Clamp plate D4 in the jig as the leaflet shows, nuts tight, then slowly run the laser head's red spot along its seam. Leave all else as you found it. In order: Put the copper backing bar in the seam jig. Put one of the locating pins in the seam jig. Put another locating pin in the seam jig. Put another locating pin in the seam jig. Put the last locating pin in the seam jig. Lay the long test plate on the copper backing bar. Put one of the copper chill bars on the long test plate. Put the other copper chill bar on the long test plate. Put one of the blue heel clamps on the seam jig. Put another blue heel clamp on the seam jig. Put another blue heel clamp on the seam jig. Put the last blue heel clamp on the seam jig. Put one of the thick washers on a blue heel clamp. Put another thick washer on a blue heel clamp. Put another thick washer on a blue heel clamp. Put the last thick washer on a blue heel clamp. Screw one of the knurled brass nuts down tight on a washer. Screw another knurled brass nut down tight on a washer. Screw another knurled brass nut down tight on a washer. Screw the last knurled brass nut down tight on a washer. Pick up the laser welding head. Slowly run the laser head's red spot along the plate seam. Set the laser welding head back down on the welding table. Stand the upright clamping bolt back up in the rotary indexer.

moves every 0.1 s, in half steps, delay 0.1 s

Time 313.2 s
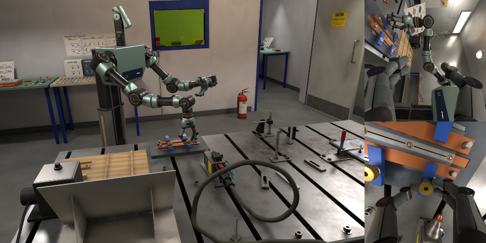C520 R504662606500600500581500559033t500474646i512524646m488524646e431602640 L522605695449504414492400500064t500541646i512460647m488460647e478615773

R498498500500384500500
R500498500498384500500
R500498500498392500500
R498498502500434500500
R498496502500472500500
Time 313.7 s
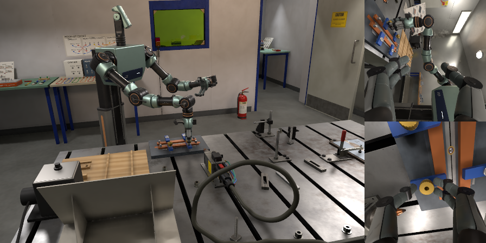C520 R504662606500600500490500599033t500474646i512524646m488524646e431601639 L522605695449504414492400500064t500541646i512460647m488460647e478615773

hold
hold
R496498499500502500500t500504500i500497500m500496500
Rt500505500i500496500
R496498499500504500500t500505500m500496500
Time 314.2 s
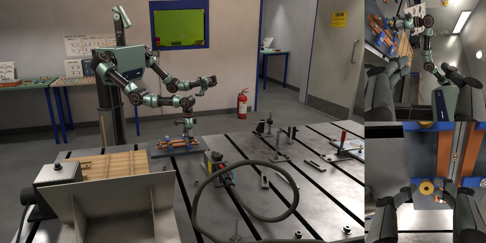C520 R504661606500600500478500598032t500475645i512524646m488524646e431601639 L522605695449504414492400500064t500541646i512460647m488460647e478615773

R496498501500512500500t500505500i500496500m500496500
R496498499500548500500t500505500i500501500m500501500
R496498499500588500500t500504498i500498499m500497499
R496498501500612500500t500513495i500491497m500490497
R494498503500614500500t500520491i500483494m500482494
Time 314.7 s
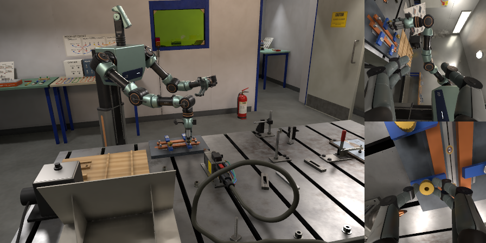C520 R504661606500600500513500599024t500481646i512522646m488521647e431601639 L522605695449504414492400500064t500541646i512460647m488460647e478615773

R496498503500612500500t500522489i500481493m500481493
R496498503500612500500t500523489
R496498503500614500500
R497498504500616500500i500482494
R497498504500616500500
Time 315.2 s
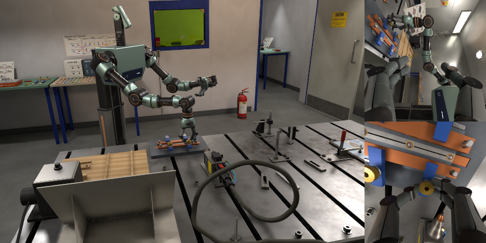C520 R504662606500600500592500539020t500482645i512519646m488519646e431602640 L522605695449504414492400500064t500541646i512460647m488460647e478615773

R498498502500614500500
R498498502500616500500
R500498502500616500500
R500498502498614500500
R500498502498612500500
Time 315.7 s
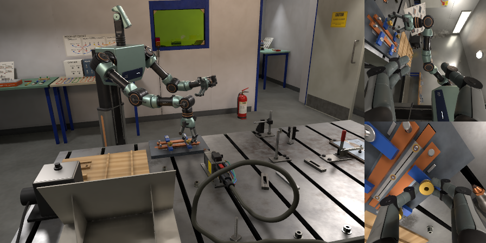C520 R504662607500600500585500447019t500482645i512519646m488519646e431602640 L522605695449504414492400500064t500541646i512460647m488460647e478615773

R500498500500614500500
R500498500500616500500
R500498498500614500500
R500498498500614500500
R500498498500614500500
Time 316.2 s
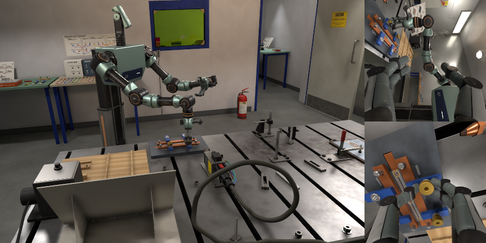C520 R504662607500600500486500401019t500482645i512519646m488519646e431601640 L522605695449504414492400500064t500541646i512460647m488460647e478615773

R498498498498614500500
R498496498498606500500
R498498498500566500500
R496498501502526500500i500484494m500480493
hold
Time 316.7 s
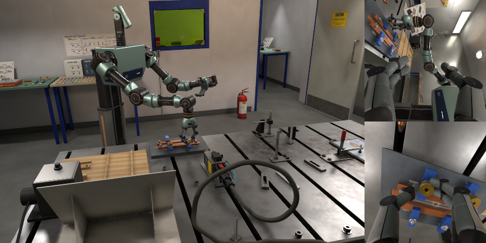C520 R505662606500600500414500449019t500483645i512516646m488520646e432600640 L522605694449504414492400500064t500541646i512460647m488460647e478615773

Ri500487495m500479492
Rt500516494i500491497m500485495
R494498503500498500500t500505498i500497499m500495499
Rt500499500i500501500m500501500
R494498503500498500500t500498500i500502500m500502500
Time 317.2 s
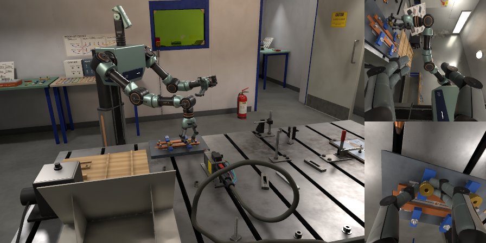C520 R505662606500600500413500450020t500482645i512516646m488521646e432601639 L522605695449504414492400500064t500541646i512460647m488460647e478615773

R493498505500488500500t500497500i500504500m500503500
R495498505500448500500t500497500i500503500m500504500
R496498503500408500500m500502500
R496498501500388500500i500501500
R496498501500394500500i500502500
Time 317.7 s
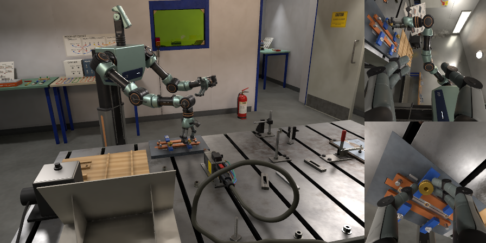C520 R504662607500600500445500416029t500477645i512521646m488525647e431601640 L522605695449504414492400500064t500541646i512460647m488460647e478615773

R496498501500436500500t500498500
Ri500502500
R496498499
Rt500499500i500501500
Rt500504500i500496500m500495500
hold
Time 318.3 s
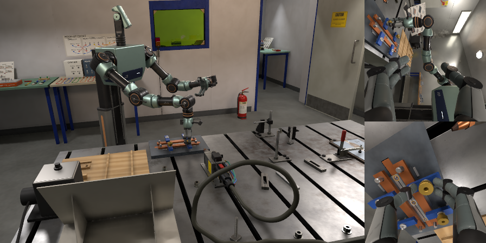C520 R504662607500600500482500402032t500475645i512523646m488525647e431602640 L522605695449504414492400500064t500541646i512460647m488460647e478615773

R496496501502502500500t500504500m500495500
Rt500504500i500496500m500495500
Rt500504500i500501500m500495500
R496498501500502498500t500501500i500499500m500499500
R496498501500508498500t500510496i500492497m500492497
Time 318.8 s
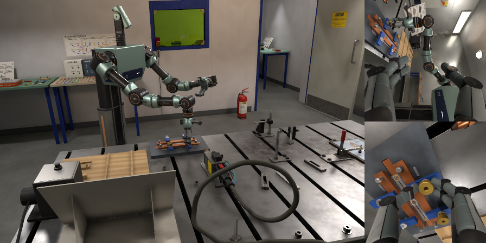C520 R504662607500600501481500402024t500479646i512521647m488520647e431601640 L522605695449504414492400500064t500541646i512460647m488460647e478615773

R498498502500526500500t500518492i500485495m500485494
R498498500500546502500t500517493i500487496m500486495
R498496500500558500500t500517493i500486495m500487495
R498496500500560500500t500519492i500485495m500485495
R496496501500562500500t500521490i500485494m500483493
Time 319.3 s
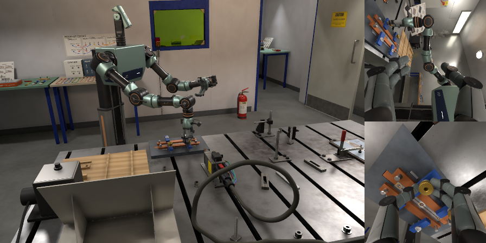C520 R504662607500600500448500414020t500481645i512518646m488519646e431601640 L522605695449504414492400500064t500541646i512460647m488460647e478615773

R496496501500556500500t500522489i500485494m500482492
R496496503500536500500m500481492
Rt500522490i500487495
hold
hold
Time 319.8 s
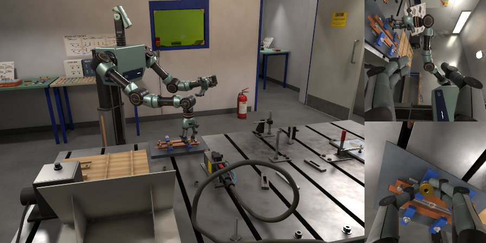C520 R505662606500600500424500435019t500482644i512515645m488520647e432601640 L522605694449504414492400500064t500541646i512460647m488460647e477615773

Rt500515494i500492497m500485495
Rt500504499i500497499m500495499
Rt500499500i500501500m500501500
R493492505t500498500i500502500m500502500
R493468505t500497500i500503500m500503500
R496446503t500497500i500505500m500504500
R498458502t500493500i500509500m500506500
Rt500494500
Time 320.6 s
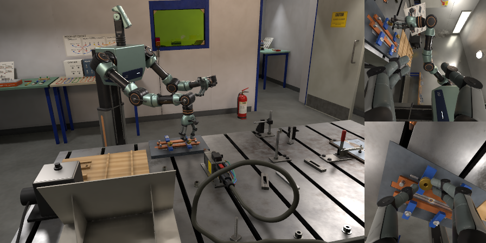C520 R504656607500600500424500435027t500477645i512519646m488523647e431601640 L521605695449504414492400500064t500541646i512460647m488460647e477615773

R498498500i500506501
R498498500
hold
B492498500
B478494500
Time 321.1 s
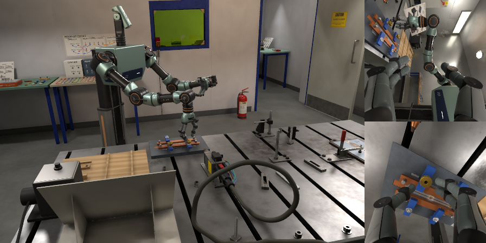C520 R504654607500600501424500435039t500472645i512528647m488528647e432601640 L522605695449504414492400500064t500541646i512460647m488460647e478615773

B463489500
B453486499
B447484499
B444484499
B448485499
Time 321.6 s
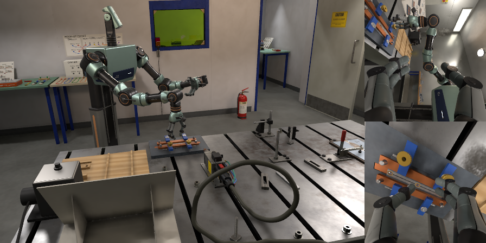C520 R487654610500600500424500435039t500472645i512528647m488528647e411602644 L504605698448504414492400500064t500541646i512460647m488460647e457615777

B459488499
B472492500
B487496500
hold
hold
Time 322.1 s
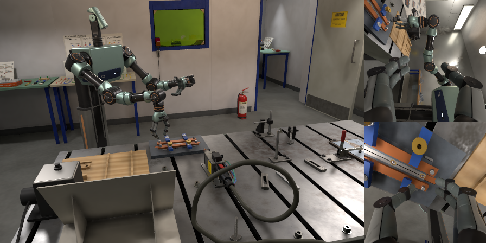C520 R464654614500600501424501435039t500472645i512528647m488528647e392600647 L481604702448504414492400500064t500541646i512460647m488460647e438615780

hold
hold
hold
hold
hold
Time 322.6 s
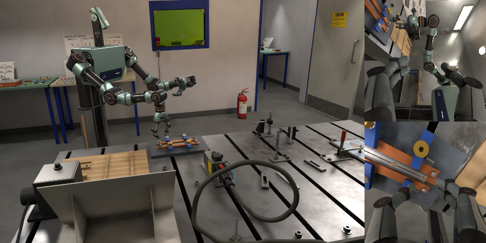C520 R465654614500600500424500435039t500472645i512528647m488528647e392601647 L482605702448504414492400500064t500541646i512460647m488460647e438615780

hold
hold
R463498473498476500500
R425496444494450499500
R405498425494438499500
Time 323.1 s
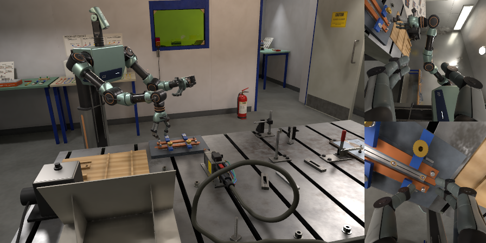C520 R463654612500600500428500430039t500472645i512528647m488528647e390603647 L482605702448504414492400500064t500541646i512460647m488460647e438615780

R402498420494432501500
R405500423494432503500
R407500423494434503500
R405498423493434505500
R405498423491432505500
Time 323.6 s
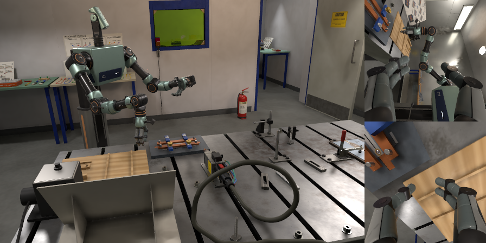C520 R440654593501600494475495403039t500472645i512528647m488528647e371614636 L482605702448504414492400500064t500541646i512460647m488460647e438615780

R405498423491432505500
R405498423493432507500
R403498423493432509500
R403498423491432509500
R403498423491434509500
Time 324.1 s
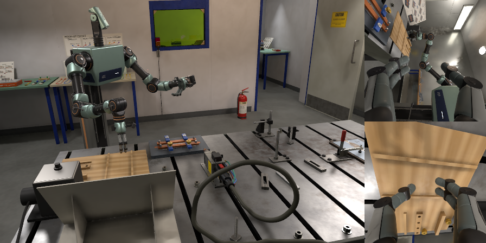C520 R413654570501599487542488410039t500472645i512528647m488528647e348613621 L482605702448504414492400500064t500541646i512460647m488460647e438615780

R403498423493434509500
R403498423492432511500
R405498423492434513500
R407498425492434513500
R407498425490434513500
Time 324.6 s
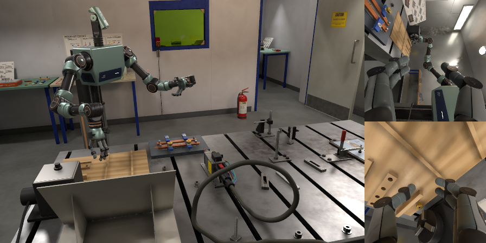C520 R388654548502598481587489452039t500472645i512528647m488528647e325603610 L482605702448504414492400500064t500541646i512460647m488460647e438615780

R407498427490434513500
R410504430492438515500
R434522449494454511500
R460538470495472507500
R485530492
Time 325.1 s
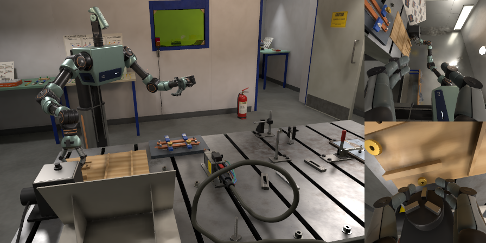C520 R365656529503597475600499506039t500472645i512528647m488528647e313592605 L482605702448504414492400500064t500541646i512460647m488460647e438615780

hold
hold
hold
hold
hold
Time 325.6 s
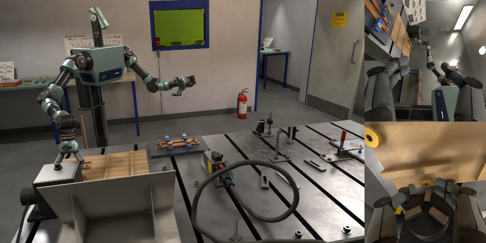C520 R364661528503597474599500510039t500472645i512528647m488528647e314594606 L482605702448504414492400500064t500541646i512460647m488460647e438615780

hold
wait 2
R500516486500498500500
R502536468
R504548472
R502546484
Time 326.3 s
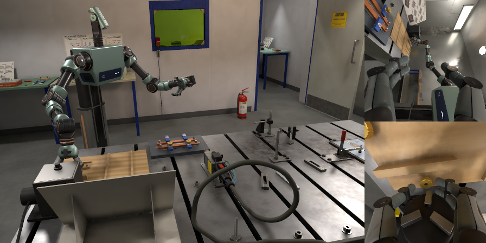C520 R364666523503597475599500511039t500472645i512528647m488528647e320596606 L482605702448504414492400500064t500541646i512460647m488460647e438615780

R501528494
hold
R497496504
hold
Rt500503501i500496500m500495500
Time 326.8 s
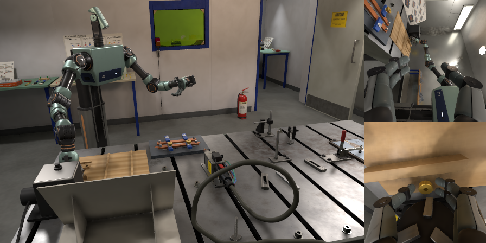C520 R364671522503597474599500511039t500472645i512528647m488528647e326598606 L482605702448504414492400500064t500541646i512460647m488460647e438615780

Rt500504501i500495500m500494500
Rt500504500i500495500
Rt500506500i500495500m500494500
Rt500506500i500495500m500494500
Ri500495500m500494500
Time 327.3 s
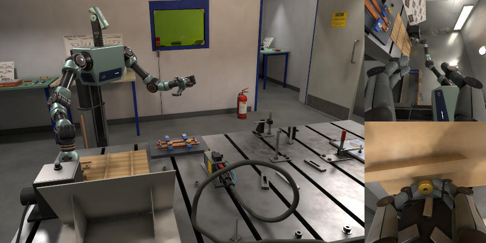C520 R364671522503597474599500511028t500477646i512522647m488521647e326598606 L482605701448504414492400500064t500541646i512460647m488460647e438615780

Rt500501500i500495500m500499500
Ri500495500
Rt500505498i500497499m500495498
Rt500514495i500492497m500489496
Rt500518493i500489495m500486495
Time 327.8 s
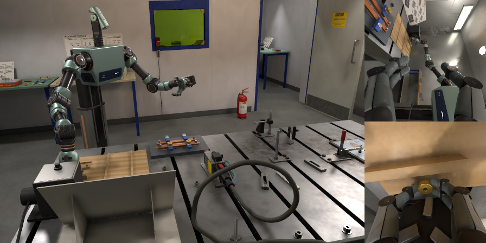C520 R364671522503597474599500511023t500479646i512518647m488519647e326598606 L482605702448504414492400500064t500541646i512460647m488460647e438615780

hold
hold
R498486512
R497472522
R500454528
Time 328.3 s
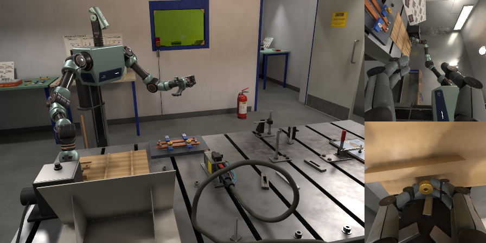C520 R364670523503597474599500511021t500481645i512518646m488519647e325598606 L482605701448504414492400500064t500541646i512460647m488460647e438615780

R511444536t500516494i500489496m500486495
R530458561t500518493i500487496m500484495
R546482583t500520492i500485495m500483494
R554496594t500521491i500485494m500482494
R551504587
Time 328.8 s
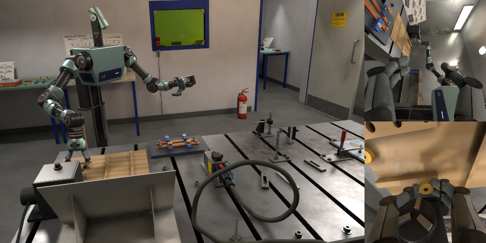C520 R371661538503596474599500511020t500481645i512517646m488518647e313596607 L482605701448504414492400500064t500541646i512460647m488460647e438615780

R535526559
R515544526
R503542506
R499530504
R497514504
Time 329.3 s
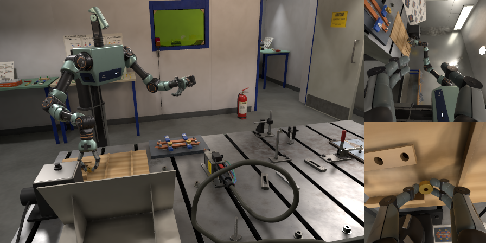C520 R378670548503597474599500511020t500481645i512517646m488518647e314604613 L482605701448504414492400500064t500541646i512460647m488460647e439615780

hold
hold
hold
Rt500516494i500488496m500486495
Rt500506499i500496499m500495499
R500496500t500499500i500501500m500501500
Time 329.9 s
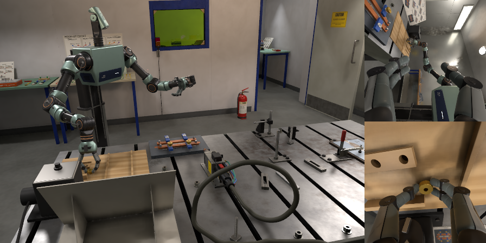C520 R378671548503597474599500511020t500481645i512517646m488518647e315605614 L482605702448504414492400500064t500541646i512460647m488460647e438615780

Rt500498500i500502500m500502500
R498498500508500501500t500497500i500503500m500503500
R498498498518500502500t500497500i500504500m500504500
R498498498524500501500t500495500i500507500m500506500
R499500496526500501500i500505500
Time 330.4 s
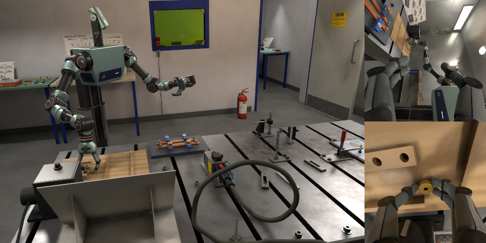C520 R378671548502598480599500511027t500477646i512521647m488522647e318605613 L482605702448504414492400500064t500541646i512460647m488460647e438615780

R499500496524500503500m500503499
R500498498522500503500
hold
hold
hold
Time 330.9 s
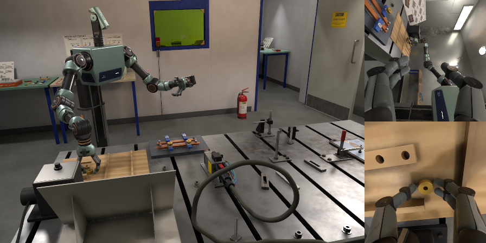C520 R378672547500600500599500511036t500473646i512526647m488526646e329603610 L482605701448504414492400500064t500541646i512460647m488460647e438615780

R497496504500500500500
Rt500505500i500496500m500496500
R498496502t500506500i500495500
R496496501i500495500m500496500
Rt500506500i500495500m500496500
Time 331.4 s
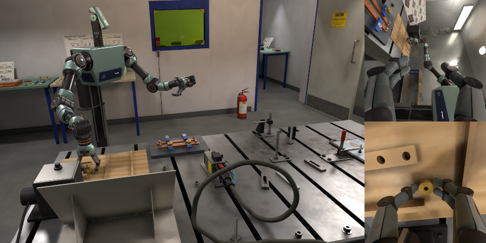C520 R377671547500600500599500511028t500477646i512522647m488523646e329603610 L482605702448504414492400500064t500541646i512460647m488460647e438615780

Rt500506500i500495500m500496500
Rt500506500i500498500m500496500
Rt500502499m500501500
R500492502t500509496i500493497m500494498
R500470502500498500500t500517493i500486495m500488496
R499442504500490500500t500522490i500481493m500483494
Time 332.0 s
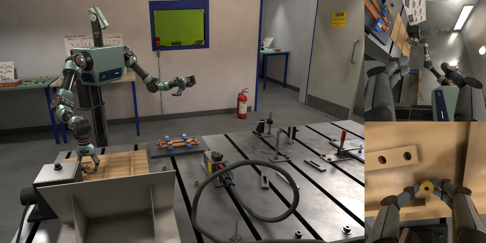C520 R377671547500600500599500511023t500481646i512521647m488521647e328603610 L482605702448504414492400500064t500541646i512460647m488460647e438615780

R507416511500470500500
R519408523500448500500m500484494
R550436549500438500500
R577474575502436500500
R590494585502438500500
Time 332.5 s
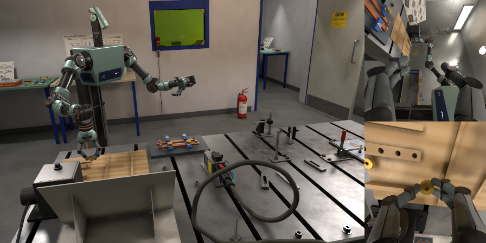C520 R382653552500600499590500543020t500483645i512519647m488520646e325600607 L482605701448504414492400500064t500541646i512460647m488460647e438615780

R592496585500440500500
R588498584500442500500
R588498584500440500500
R587496586502438500500
R588496584502440500500
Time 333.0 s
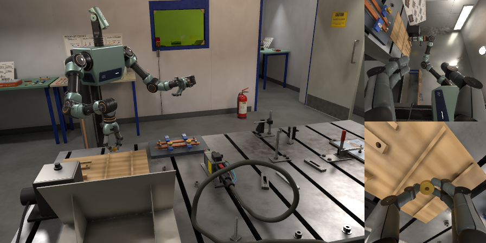C520 R406653574500600500553500585020t500483645i512519647m488520646e342612618 L482605701448504414492400500064t500541646i512460647m488460647e438615780

R590498585500440498500
R588498582500442498500
R588498584500440500500
R586498582500440500500
R588498584500440500500
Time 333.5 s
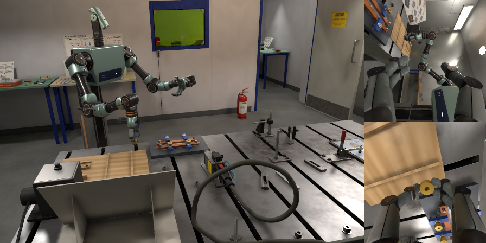C520 R428653594500600501506499600020t500483645i512519647m488520646e364617635 L482605702448504414492400500064t500541646i512460647m488460647e438615780

R588496584500440498500
R588496584500440498500
R584498582500440498500
R586498582500440498500
R583500578498442500500
